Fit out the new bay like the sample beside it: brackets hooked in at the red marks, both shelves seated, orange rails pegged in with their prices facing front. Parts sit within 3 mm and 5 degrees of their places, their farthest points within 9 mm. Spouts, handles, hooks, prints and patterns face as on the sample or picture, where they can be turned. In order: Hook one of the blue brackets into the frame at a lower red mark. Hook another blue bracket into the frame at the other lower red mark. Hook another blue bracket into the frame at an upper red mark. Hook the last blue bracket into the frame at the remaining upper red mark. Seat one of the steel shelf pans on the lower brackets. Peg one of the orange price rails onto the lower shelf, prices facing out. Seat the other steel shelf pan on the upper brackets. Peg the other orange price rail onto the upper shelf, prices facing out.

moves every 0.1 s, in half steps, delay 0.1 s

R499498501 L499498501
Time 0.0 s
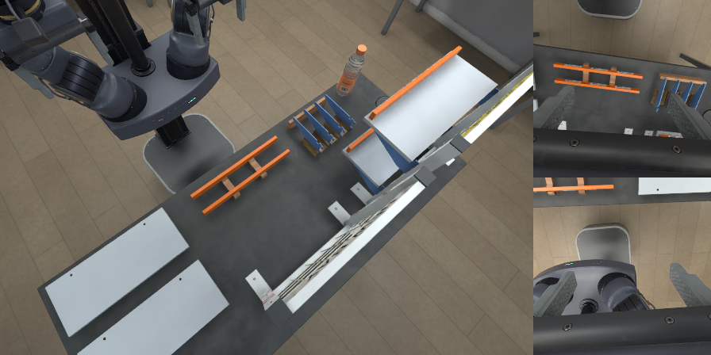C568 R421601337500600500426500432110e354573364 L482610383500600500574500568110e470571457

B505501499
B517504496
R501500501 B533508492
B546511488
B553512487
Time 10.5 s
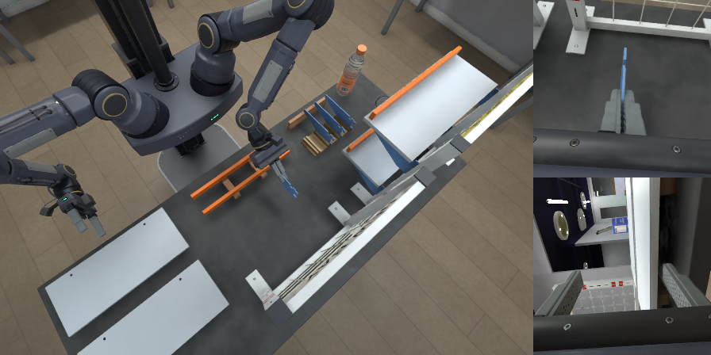C568 R379708282564504423497600503094e344631305 L525697322549564441423500436002e532604399

L444494403
L442494404
L442494401
L445494404
L446494402
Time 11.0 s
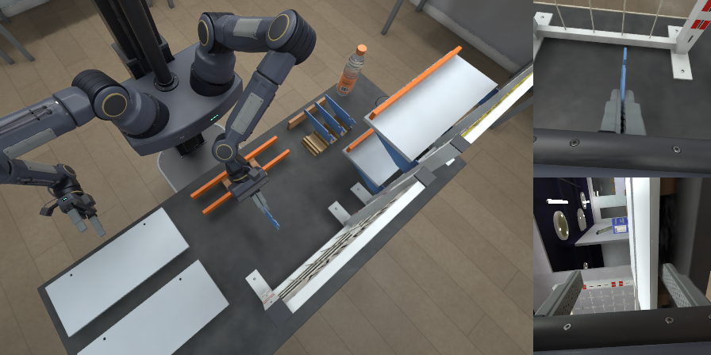C568 R379708282564504423497600503094e344631305 L509696293549564441423500436002e519613375

L443494400
L446494402
L458496402
L479496409
L505498416
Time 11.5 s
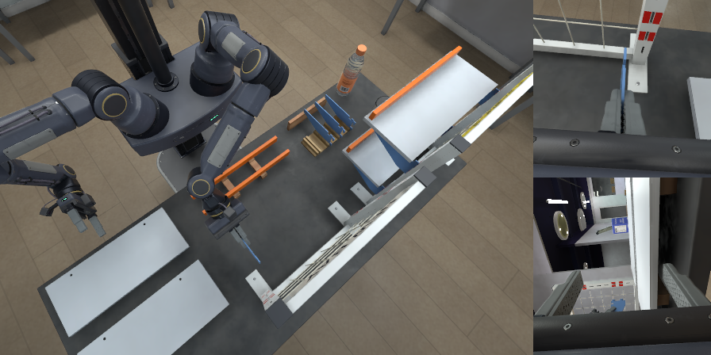C568 R379708282564504423497600503094e344631305 L497696270549564441423500436002e507622363

L526500434
L531500455
L526498472
L514498488
hold
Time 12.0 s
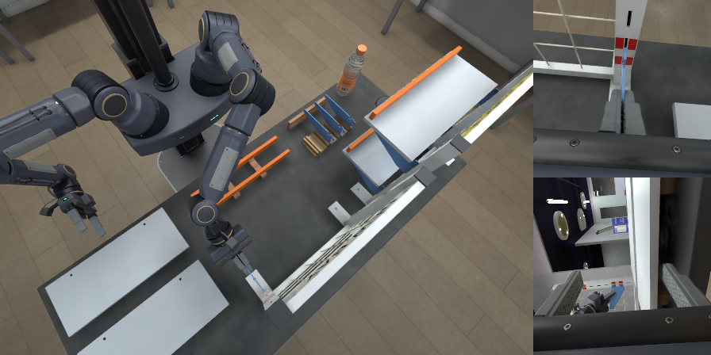C568 R379708282564504423497600503094e344631305 L500697254549564441423500436002e501631357

hold
L503496503
hold
L503496500
L503498500501502501500
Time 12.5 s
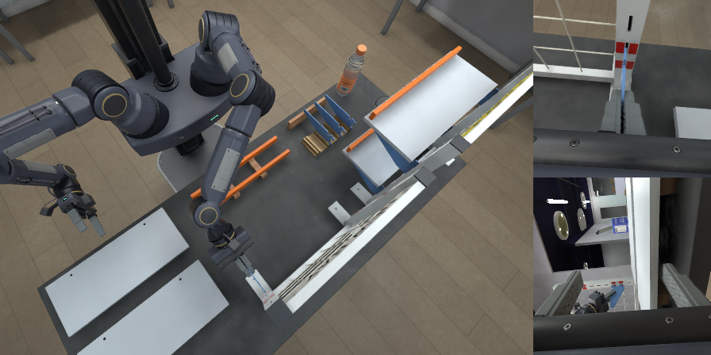C568 R379708282564504423497600503094e344631305 L502697253549564441423500436002e501632357

L503498497
L506498497
L501498496
L498498496
L501496496
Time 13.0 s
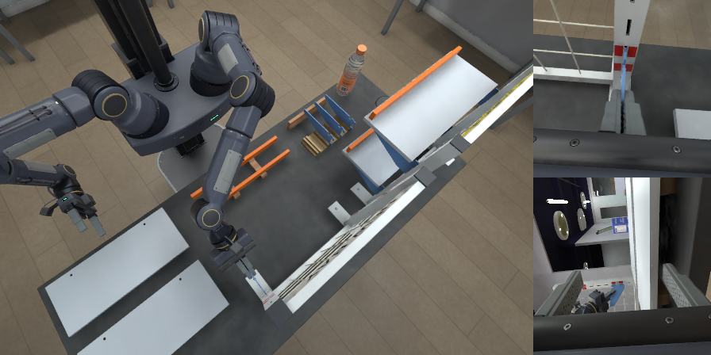C568 R379708282564504423497600503094e344631305 L502697252548565441423500437002e501633356

L508496494
L510498493
L510498493499500499500
L506502497
L501504501
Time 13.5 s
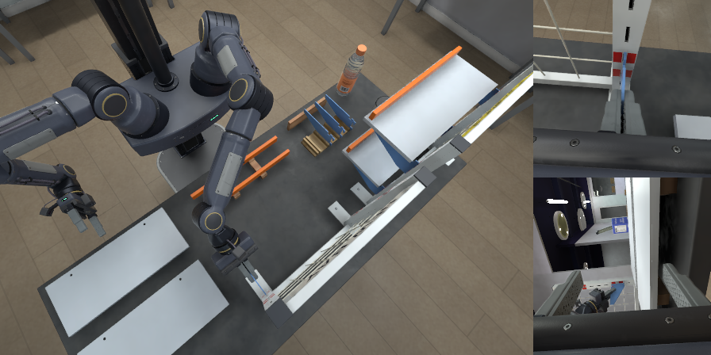C568 R379708282564504423497600503094e344631305 L504697250549564441423500436002e499635355

L503512503
L502516504
hold
L499502504
L499498504
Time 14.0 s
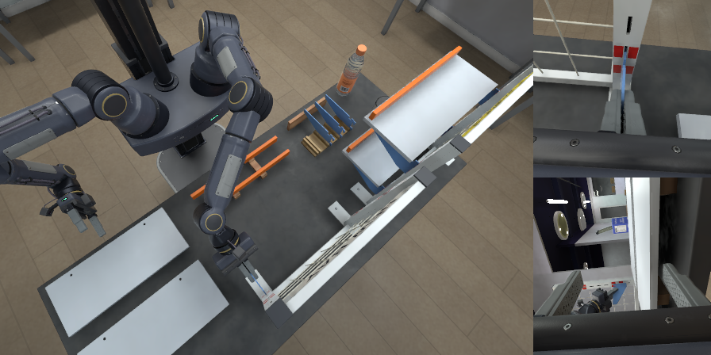C568 R379708282564504423497600503094e344631305 L504700250549564441423500437002e499636355

hold
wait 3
L499498504501500501523
hold
hold
L499498504500500500500
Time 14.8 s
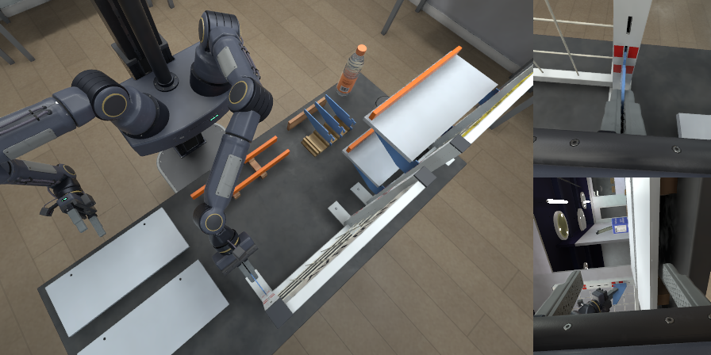C568 R379708282564504423497600503094e344631305 L504699250549564441423500437002e499636355

hold
hold
L499492504
L495482509
L489462517
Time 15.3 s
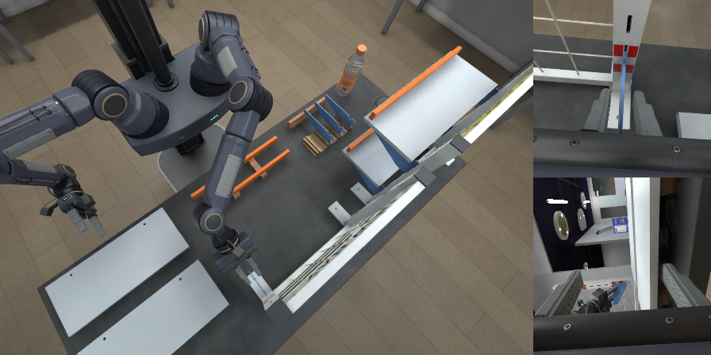C568 R379708282564504423497600503094e344631305 L504699250549565441423500437025e499636355

L482442525
L490436543
L508452568
L534474590
L548492601
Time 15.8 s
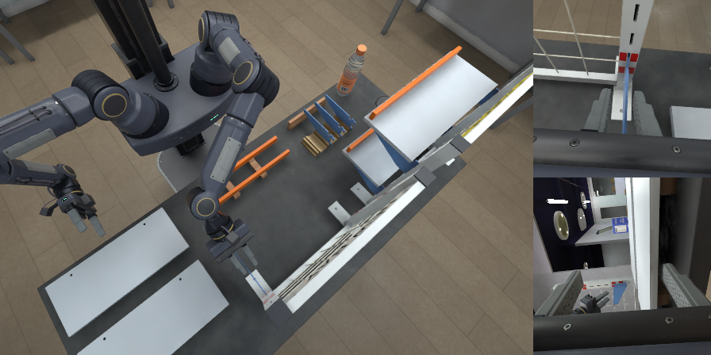C568 R379708282564504423497600503094e344631305 L502687261548564441423500437025e508620364

L555504605
L557510606
L557510606e560468570
L557510606
L557508606
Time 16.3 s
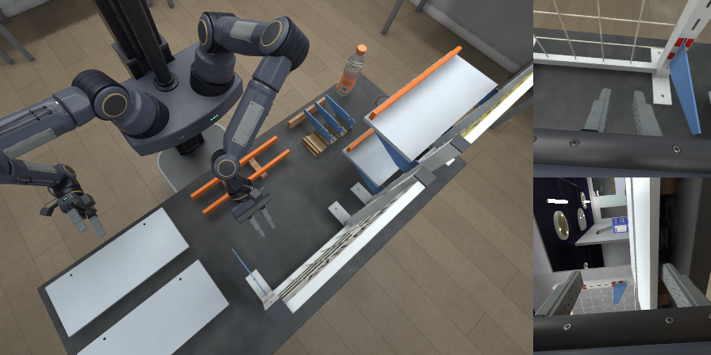C568 R379708282564504423497600503094e344631305 L514688284548564441423500437025e521611378

L557508606
L557508603
L558510604
L555508605
L552508602
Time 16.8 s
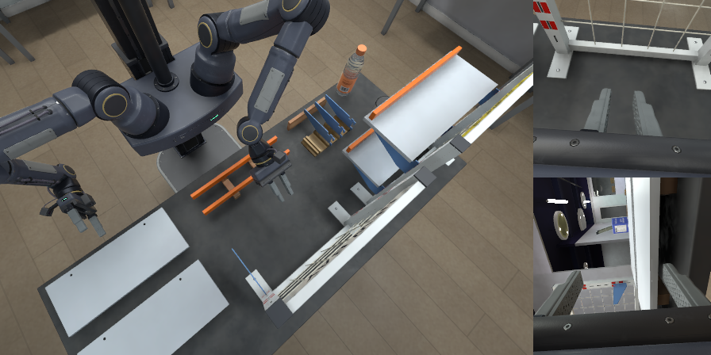C568 R379708282564504423497600503094e344631305 L529690311548564441423500437025e531603398

L555508605
L554508603
L554508603
L555508605
L555508605
